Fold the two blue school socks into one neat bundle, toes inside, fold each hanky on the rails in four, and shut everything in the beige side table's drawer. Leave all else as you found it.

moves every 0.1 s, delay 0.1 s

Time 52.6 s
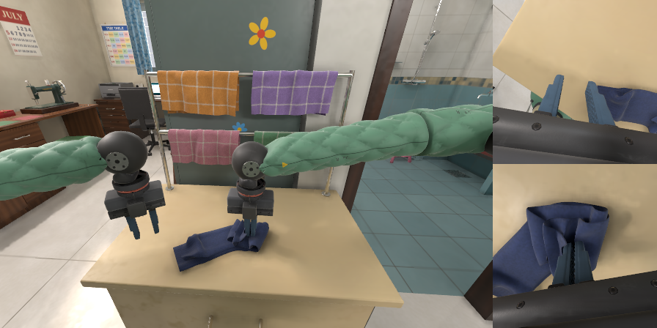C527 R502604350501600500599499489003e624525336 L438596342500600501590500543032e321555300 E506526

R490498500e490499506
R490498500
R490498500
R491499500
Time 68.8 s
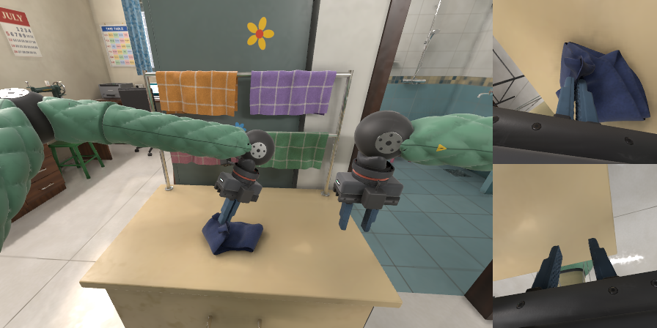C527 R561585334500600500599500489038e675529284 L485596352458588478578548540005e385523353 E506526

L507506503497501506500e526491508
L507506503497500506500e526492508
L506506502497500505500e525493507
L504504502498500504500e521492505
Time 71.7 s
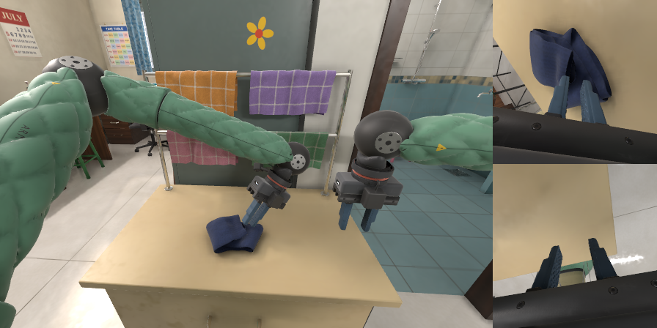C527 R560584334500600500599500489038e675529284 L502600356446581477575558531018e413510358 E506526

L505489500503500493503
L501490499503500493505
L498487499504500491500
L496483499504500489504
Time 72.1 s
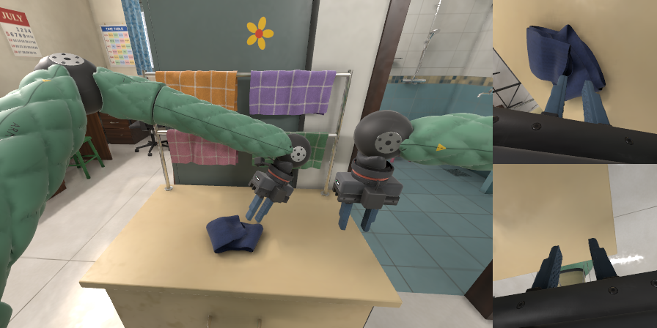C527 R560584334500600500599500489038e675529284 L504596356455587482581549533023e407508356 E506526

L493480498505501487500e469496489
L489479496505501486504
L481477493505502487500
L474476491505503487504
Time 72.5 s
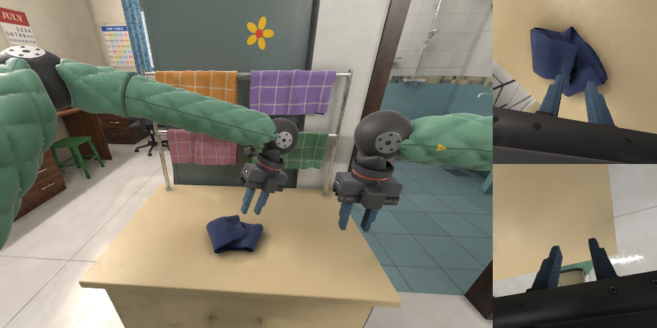C527 R560584334500600500599500489038e675529284 L500589355472595488589531535031e391506349 E506526

L467477490504504488500
L462478490504504488504
L460483492504503488500e439514468
L460486494504503488504e441517465
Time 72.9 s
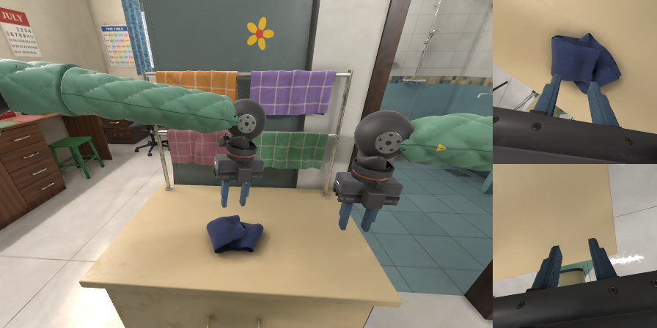C527 R561584335500600500599500489038e675529284 L487580352489599496594512531039e366509337 E506526

L460491498503504491500e449520468
L460496501502505495503e458522472
L460499504500505498500e466521476
L461500504500504500503e470518477
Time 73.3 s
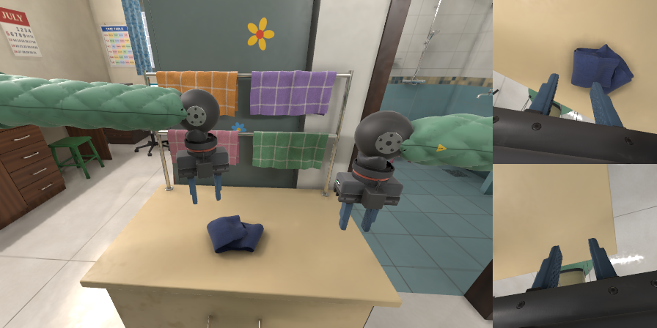C527 R561584335500600500599500489038e676529284 L471577352500600500597500526046e346517324 E506526

L463499503500504500500e474516478
L465498502500504501500e476515479
L473498502500503501500e483512485
L482499501e490509491
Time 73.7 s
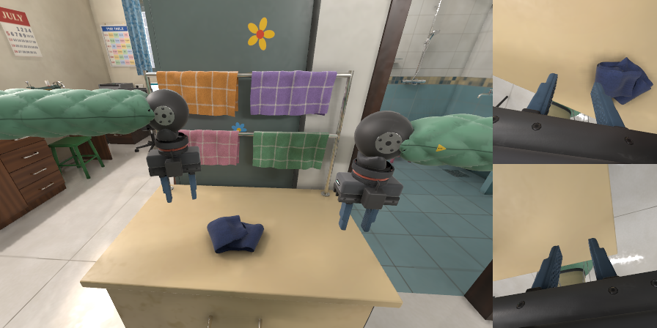C527 R561584335500600500599500489038e676529284 L456577354500600500598500520049e335523314 E506526

L492499500e496504497
hold
L500498499500500500500
L500499499
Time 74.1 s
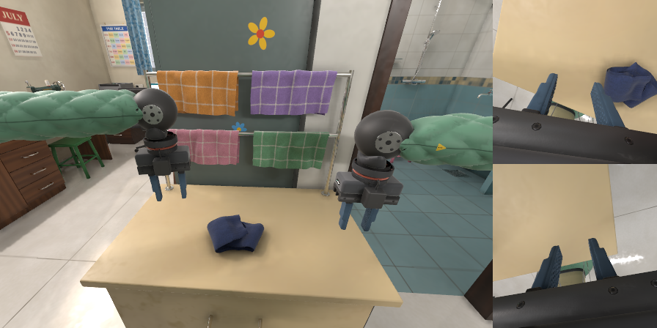C527 R561584335500600500599500489038e676529284 L452577354500600499598500519049e334524312 E506526

hold
R500499500 L500499500
R501499501 L501498501 B499500500
R501499501 L501498501 B498500500
R501499502 L501499501 B497501500
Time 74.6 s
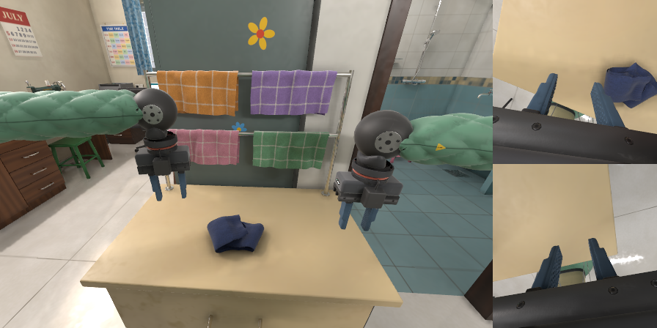C527 R561584335500600500599500489038e676529284 L452577355500600499598500519049e334524312 E506526

R501498503 L501499502 B496501500
R501498504 L501499504 B495501500
R501499505 L502498505 B494501500
R502499506 L503499506 B493501500
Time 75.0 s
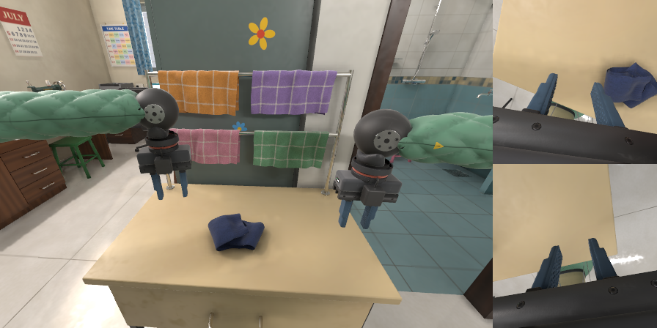C527 R562584337500600500599500489038e676530284 L453577357500600499598500519049e335524313 E506526

R503499506 L503499506 B492501500
R503499507 L502499507 B491502500
R503499508 L502498508 B491502500
R502498509 L502498509 B490502500
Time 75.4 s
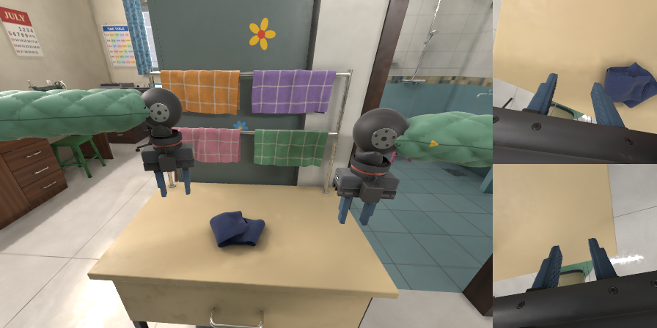C527 R562584340500600500599500489038e675530284 L454577360500600499598500519049e336523315 E506526

R503499510 L503499511 B489502500
R503499510e497499505 L504499511 B488502500
R503498510 L504498511 B488502500
R504498512 L504498511 B488502500
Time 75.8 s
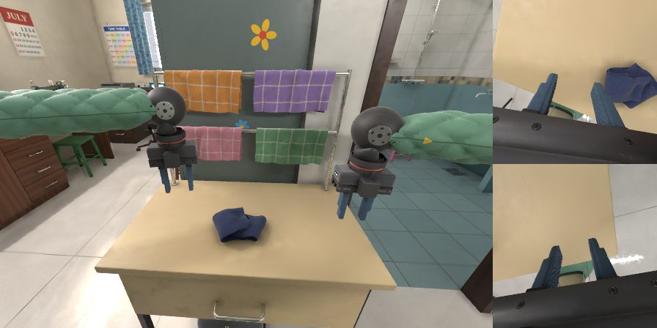C527 R564584345500600500599500489038e675530285 L455577364500600499598500519049e339523317 E506526

R504499513 L503499512 B487502500
R504499513 L504499513e509497510 B486502501
R504499513 L504499514e510496510 B485503501
R504498513 L504498513 B485503500
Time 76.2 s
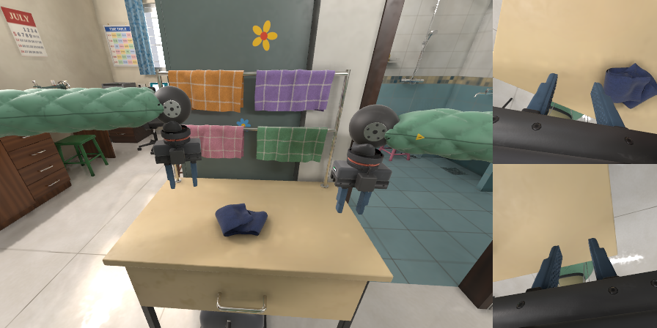C527 R565585350500600499599500489038e674531286 L457577370500600499598500519049e341522320 E506526

R504499515 L504499514 B484503500
R504498516 L504498515 B483503500
R504499515 L504498515 B483503500
R504499516e495499508 L505499516 B483503500
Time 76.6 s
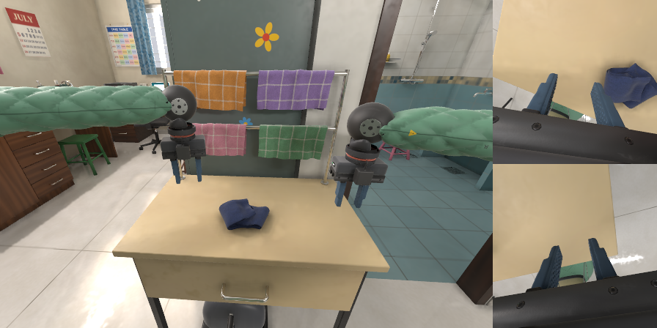C527 R567584357500600499599500489038e673531288 L459577376500600499598500519049e344522323 E506526

R505499516 L505498516 B483503500
R505498516 L504499516 B483503500
R505499516 L505499516 B483503500
R504498516 L505498516 B483503501
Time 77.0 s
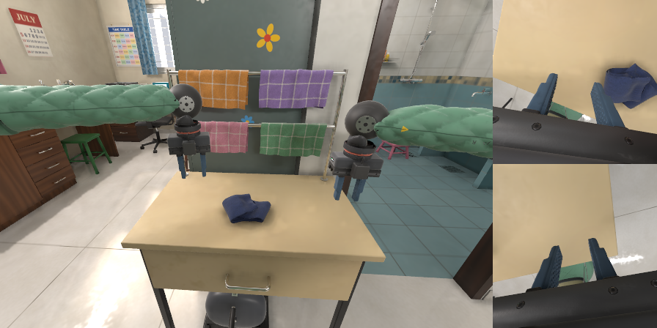C527 R569584364500600499599500489038e672531290 L461577384500600499598500519049e348521327 E506526

R505499517 L505499517e513498512 B482503501
R504498517 L504498517 B482503500
R504498516 L505498516 B482503500
R505499516 L505499517 B482503500
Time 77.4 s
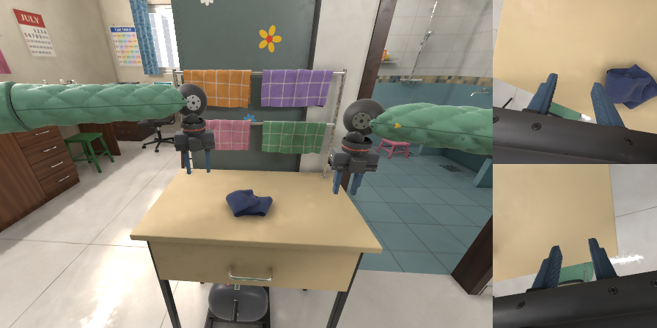C527 R571585371500600499599500489038e670531293 L463577391500600499598500519049e352521330 E506526

R505499517 L505499517 B482503500
R505498517 L505498516 B482503500
R504498516e493500510 L504498515 B483503500
R504499516e493500510 L504499516 B483503500
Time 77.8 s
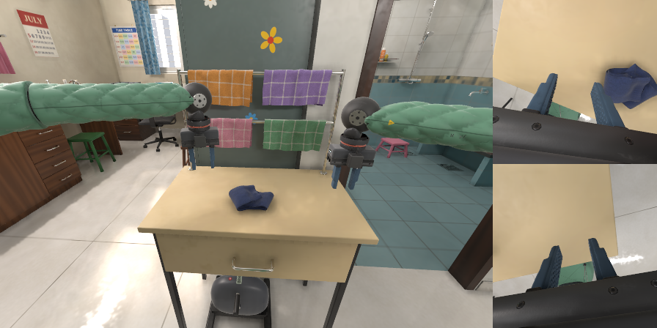C527 R573585379500600499599500489038e668532295 L465577398500600499598500519049e356521334 E506526

R504498516e493500510 L504499516 B483503500
R504498515 L504499515 B483503501
R505498515 L504498515e514500511 B484503501
R504499514 L504498514e514499510 B484503500
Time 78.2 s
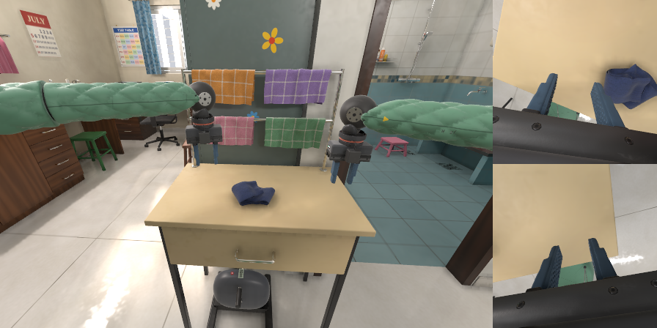C527 R575585385500600499599500489038e666531298 L467577405500600499598500519049e360521337 E506526

R504499514 L504498514 B485503500
R503499513 L504499514 B485502500
R503497513 L504498513 B486502500
R504498512 L504499512 B486502500
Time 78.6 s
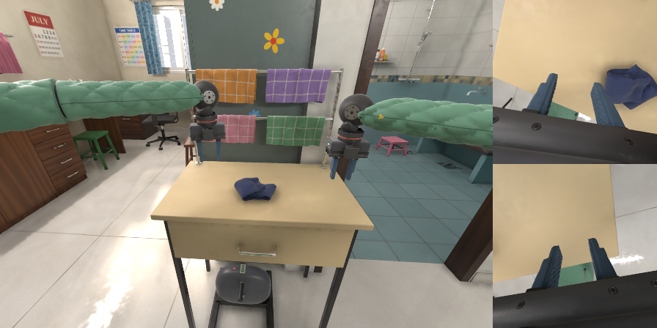C527 R577584391500600499599500489038e665531300 L469577411500600499598500519049e364520339 E506526

R504498512 L503498511 B487503500
R503499511 L502499511 B488502500
R502498511 L502499511 B488502500
R502499510 L503499510 B489502500
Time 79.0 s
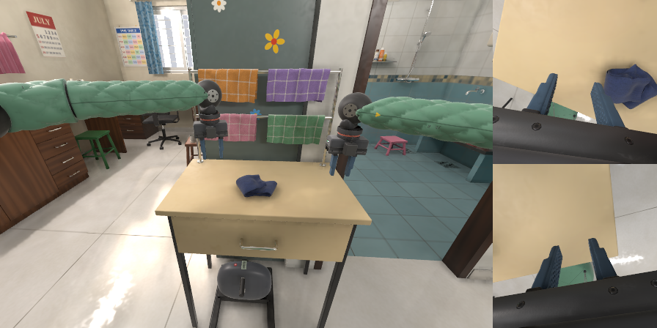C527 R579584397500600500599500489038e663532302 L470577416500600499598500519049e368521342 E506526

R502499509e493500509 L503498509 B490502500
R502498508 L502498508 B491502500
R502498507 L501499507 B491502500
R502499506 L501499506 B492501500
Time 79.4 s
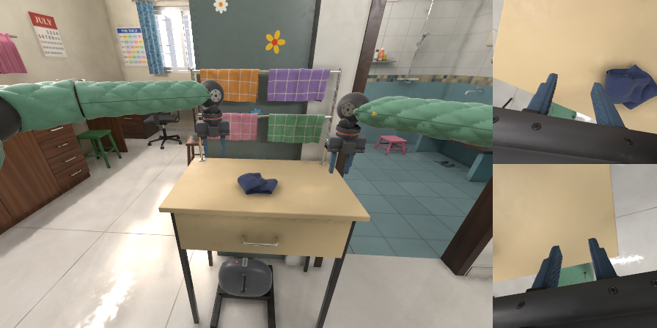C527 R580585401500600499599500489038e662531304 L471577420500600499598500519049e370521344 E506526

R501499506 L502498506 B493501501
R501498505 L502498505 B494501501
R501498504 L501499504e510501506 B495501500
R501498503 L500499503 B496501500
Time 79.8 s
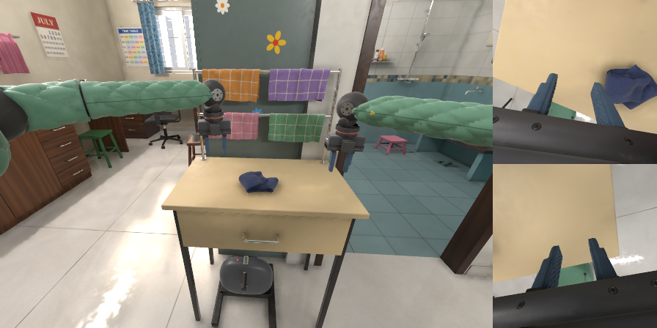C527 R581585403500600499599500489038e661532305 L472577423500600499598500519049e372521345 E506526

R500498502 L501498502 B497501500
R499498501 L500498501 B497500500
R500499501
hold
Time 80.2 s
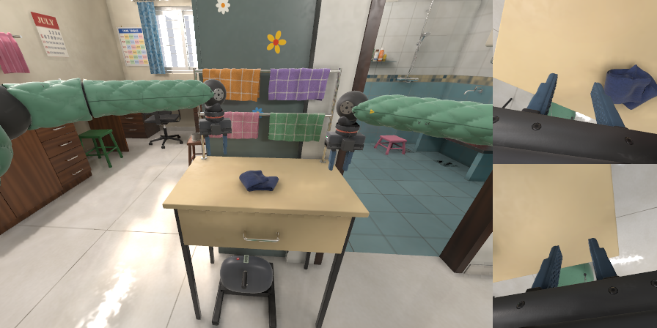C527 R581584405500600500599500489038e661532306 L472577424500600499598500519049e373520345 E506526

hold
R499498499
hold
hold
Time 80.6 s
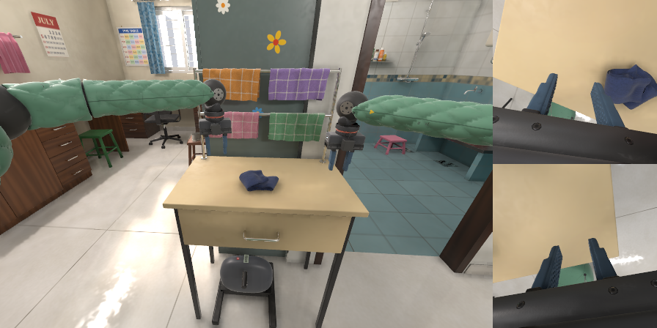C527 R581584405500600500599500489038e661532306 L472577424500600499598500519049e373520345 E506526

hold
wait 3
R499499499e496501506 L499499499e505502505
Re496499506 Le505500506
Re497497506 L500499499e505498506
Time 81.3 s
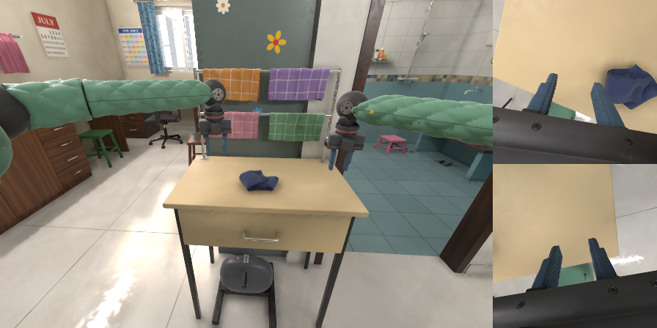C527 R581585405500600500599500489038e661532306 L472578424500600499598500519049e373520345 E506526

R500499499e497496506 Le505497507
R500499499e497494507 Le505496507
Re497493507 L499500498e504495507
Re497493507 Le504494506
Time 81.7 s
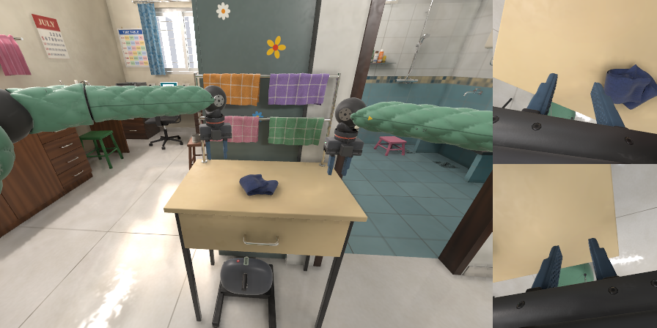C527 R581591405500600500599500489038e661534306 L473584424500600499598500519049e372523346 E506526

Re497492507 L499499499e505492507
Re497491507 Le505492507
Re496489507 Le505491507
Re496491507 Le505493507
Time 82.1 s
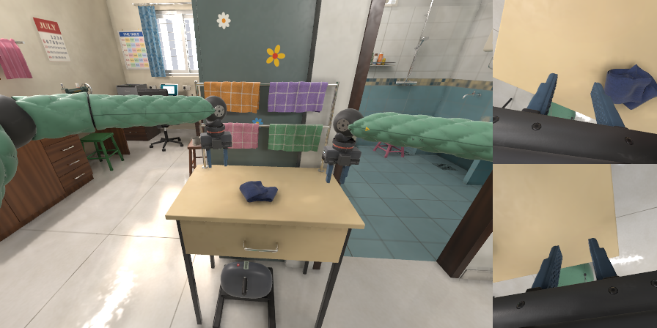C527 R581600404500600500599500489038e662537307 L472593424500600499598500519049e372526347 E506526

Re496492507 Le506493507
Re496492507 Le506493507
Re496493507 Le506494507
Re496492508 Le506494507
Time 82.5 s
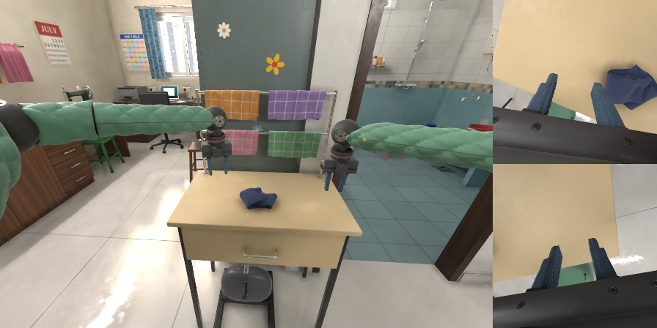C527 R581608404500600500599500489038e662540307 L472601424500600499598500519049e372529348 E506526

Re495491508 Le506493507
Re495491508 Le506493507
Re495491508 Le507492507
Re495493508 L500498499e507494507
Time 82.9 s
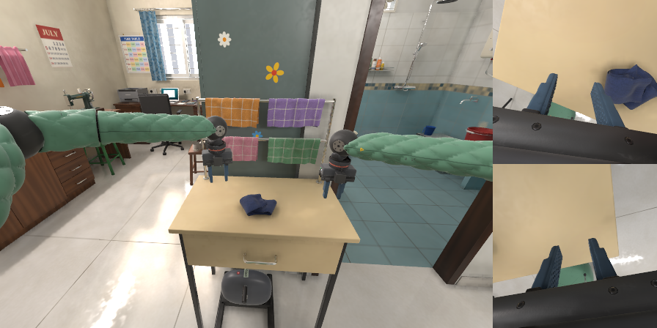C527 R581616404500600499599500489038e662544308 L472609424500600499598500519049e372533349 E506526

R500498499e495496507 L500497499e507497506
Re495499507 Le506500505
R499497499
hold
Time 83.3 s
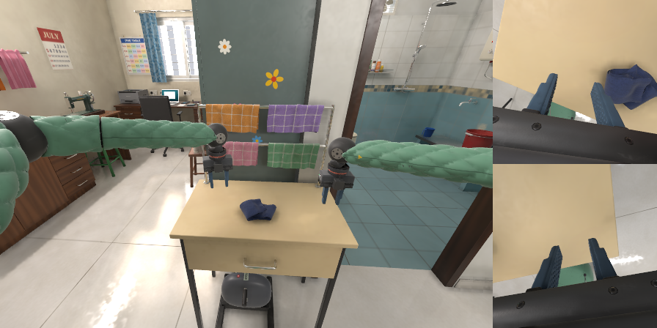C527 R581621404500600500599500489038e662546308 L472614424500600499598500519049e372535349 E506526

hold
hold
hold
E495511
E486532
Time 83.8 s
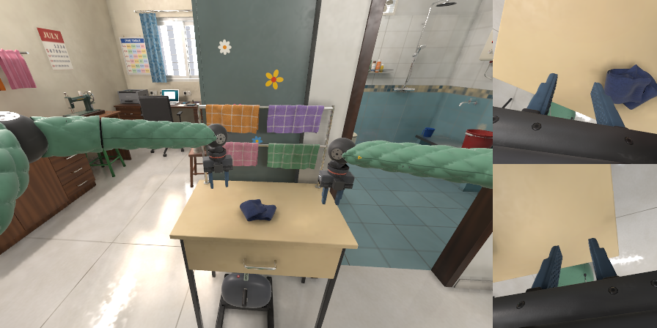C527 R581621404500600500599500489038e662546308 L472614424500600499598500519049e372536349 E506526

E477552
E476554
E484538
hold
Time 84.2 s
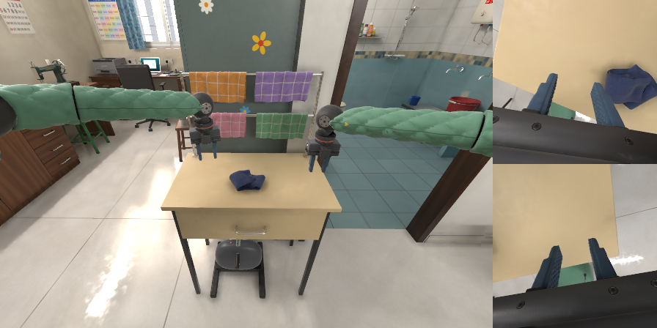C538 R566617411500600500600500497038e654542322 L456609422500600499596500527049e362531339 E501537

hold
hold
hold
hold
hold
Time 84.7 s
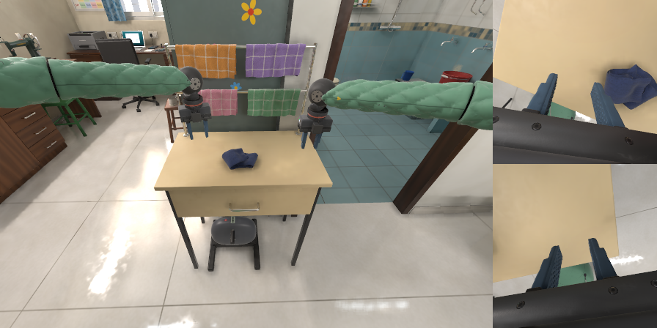C540 R563616413500600500600500499038e653541325 L453608422500600499596500529049e360530337 E500539

R498498495501502500500 L500499499500502500503
R495498491502504501500 L501499498500505500506
R491499486503507501500 L503499498500509500500
R489499481504510501500 L504499498500512500503
R486499477505513502500 L505500499500514500500
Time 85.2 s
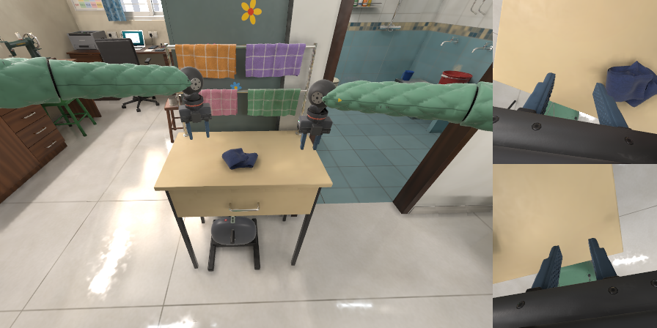C540 R560616409499600503600501491038e655541323 L454609421500600499598500520058e361531338 E500539

R484499475506514502500e503500498 L506501499501516500504e509506508
R481500474507515502500 L507501499501517500500e509505508
R481500474507515502497 L507500499500518500504e510504508
R481502474506515502500 L507501499500518500500e510507508
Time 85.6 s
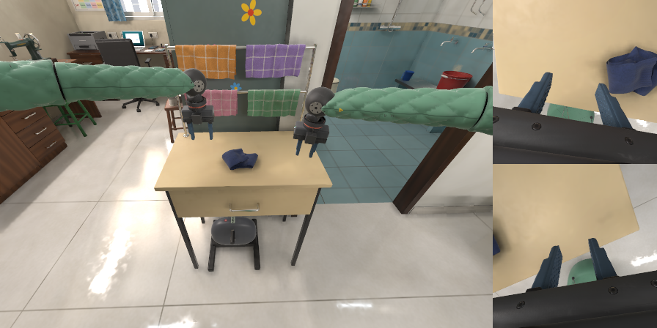C540 R553617399498599513596505471038e657541320 L457610421500600500600500496066e362532339 E500539

R481501476506515502500 L508500499500517500504e510507508
R480501477507515502500 L508501498500517500500e510507508
R479502477507516503500 L508501498500518499505e510506508
R479503478506515504500 L508500499500518499500
